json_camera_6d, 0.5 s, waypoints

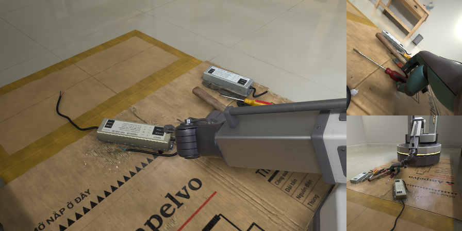R 129 54 836, 22 46 86, 53 -80 30, 36, tips 15 22 122, 21 73 123, 4 73 123, -13 74 120, -27 75 107. Camera 655, 0 -73 -68
{"arm": {"position": [0.129, 0.054, 0.836], "rotation": [-0.821, -0.388, 0.419, 0.528, -0.796, 0.296], "gripper": 0.036, "thumb": [0.015, 0.022, 0.122], "index": [0.021, 0.073, 0.123], "middle": [0.004, 0.073, 0.123], "ring": [-0.013, 0.074, 0.120], "little": [-0.027, 0.075, 0.107]}}

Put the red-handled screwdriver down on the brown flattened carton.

{"arm": {"position": [0.132, 0.062, 0.846], "rotation": [-0.821, -0.384, 0.422, 0.520, -0.809, 0.275], "gripper": 0.036, "thumb": [0.015, 0.022, 0.122], "index": [0.021, 0.073, 0.123], "middle": [0.004, 0.074, 0.123], "ring": [-0.013, 0.074, 0.120], "little": [-0.027, 0.075, 0.107]}}
